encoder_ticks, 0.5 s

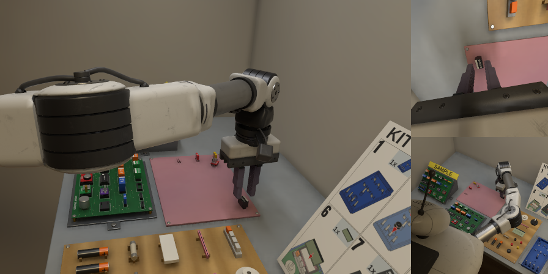R joints 40 100 -99 74 -78 84 126, 857 -38 896, 0 -1 -100, -100 6 -1, 22. Torso joints 606. Camera 496 -552 1293, 41 81 -41, 91 -42 7
2501,3190,922,2887,1162,3008,3484,22,606

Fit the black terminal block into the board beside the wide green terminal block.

2500,3178,913,2890,1152,2996,3485,22,606
